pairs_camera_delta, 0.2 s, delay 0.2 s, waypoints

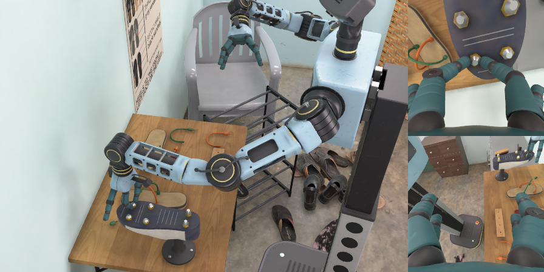R 124 -252 1674, -1 95 -30, -97 6 22, 112, tips 19 -66 131, 19 66 131, -19 66 131, -19 -66 131. L -236 199 1518, -1 75 66, -39 61 -69, 12, tips 19 13 133, 19 -16 132, -19 -92 115, -19 92 115. Base. Camera 1341, 0 -75 -66

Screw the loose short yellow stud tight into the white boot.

R: position x=+1 y=-1 z=+1 rotation rx=+0.0 ry=+0.0 rz=+0.1 | L: position x=+16 y=-7 z=+11 rotation rx=-0.3 ry=+46.5 rz=+41.1 grip=-12 thumb thumb_x=+0 thumb_y=-8 thumb_z=-3 index index_x=+0 index_y=+7 index_z=-2 middle middle_x=+0 middle_y=+0 middle_z=+0 ring ring_x=+0 ring_y=-1 ring_z=+1 | base forward=+0 left=+0 turn_left=+0.0
